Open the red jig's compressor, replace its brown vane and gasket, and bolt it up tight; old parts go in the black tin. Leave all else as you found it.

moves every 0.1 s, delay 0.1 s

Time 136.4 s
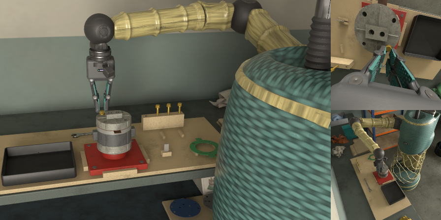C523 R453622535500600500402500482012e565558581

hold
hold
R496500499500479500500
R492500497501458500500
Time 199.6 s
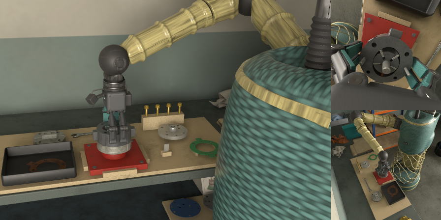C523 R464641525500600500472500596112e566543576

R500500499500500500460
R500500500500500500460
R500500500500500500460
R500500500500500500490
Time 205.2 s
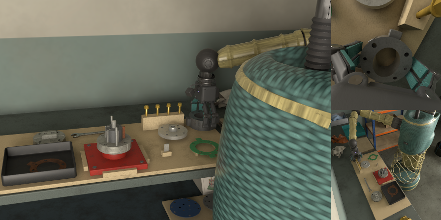C523 R538658594500600500471500596112e654571578

R500499500
R500493500
R500486499
R500478499
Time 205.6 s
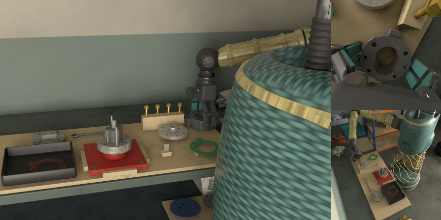C523 R538657595500600500471500596112e655571578

R499471499
R496460496
R491452491501500500491
R481453481
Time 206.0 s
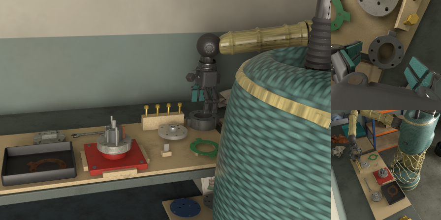C523 R537642594499600500471500596112e656567577

R472461472500500499476
R465473465e468477508
R461484461499500500478e463479509
R460492459499500500500e459480509
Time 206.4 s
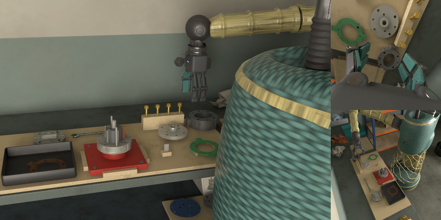C523 R524627580500600501472499596082e647558578

R459497459500500500483
R458500458
R458500458500500500483
R458500458
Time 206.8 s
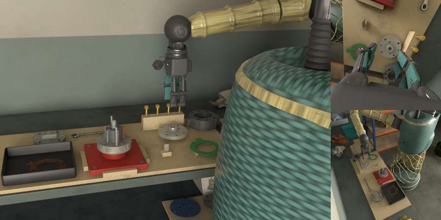C523 R507625562500600501472499596053e628548581

R458500458499500501483
R458500458e448489500
R459500459499500501486
R462501463
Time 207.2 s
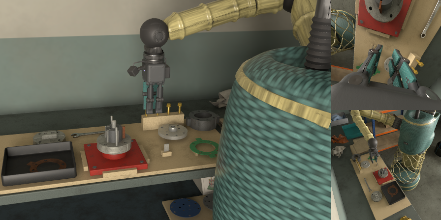C523 R489625543500600501472499596025e604540581

R467503467500500501496
R476507475
R485511485
R493508494
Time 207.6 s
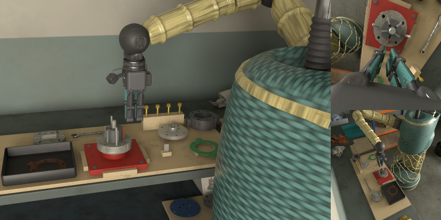C523 R477628530500600501472499596014e584536578

hold
hold
R500508500499499500500
R500516501499498499500
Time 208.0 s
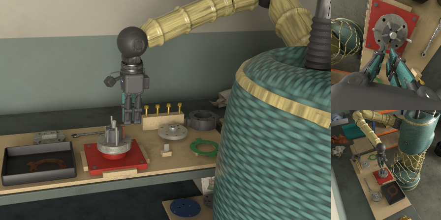C523 R476629529499600501472499596014e582537577

R500517501
R499513500
R500507499
hold
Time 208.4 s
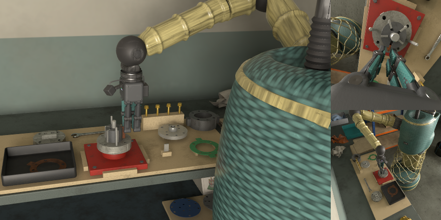C523 R476636529501600500470500595014e580540578

hold
R500500500500500500486
hold
hold
